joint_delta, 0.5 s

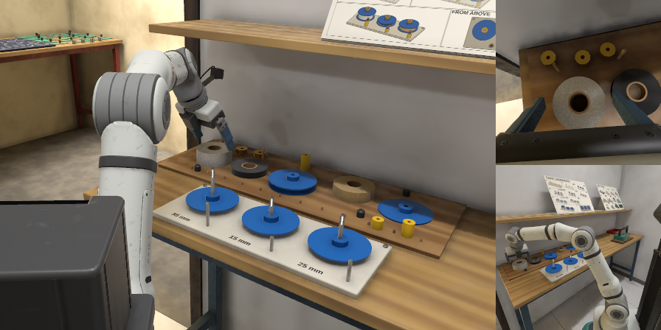R joints 7 22 76 -21 61 46, 687 -143 58, 34 -36 -87, -72 -69 0, 104. Torso joints 121. Base. Camera -397 -123 438, 92 -9 -38, -9 -100 3

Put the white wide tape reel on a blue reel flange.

R500499518496482507500 B500500500
